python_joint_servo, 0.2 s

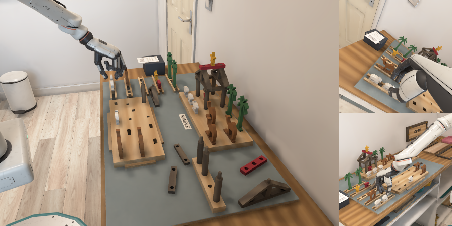R joints -43 24 103 -62 50 80, 585 343 100, 0 0 -100, 96 -28 0, 28, tips 21 42 177, 34 91 178, 9 91 178, -14 57 94, -30 55 84. Torso joints 501. Base. Camera 280 -807 630, 40 74 -54, 88 -48 -1
arm.servo_j([-0.744, 0.417, 1.802, -1.083, 0.874, 1.392])
arm.gripper.move(0.028)
arm.move_thumb(0.021, 0.042, 0.177)
arm.move_index(0.034, 0.091, 0.178)
arm.move_middle(0.009, 0.091, 0.178)
arm.move_ring(-0.014, 0.057, 0.094)
arm.move_little(-0.030, 0.055, 0.084)
torso.move(0.501)
base.move(0.000, 0.000, 0.000)

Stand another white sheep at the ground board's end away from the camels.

arm.servo_j([-0.744, 0.434, 1.815, -1.099, 0.848, 1.426])
arm.move_ring(-0.014, 0.057, 0.093)
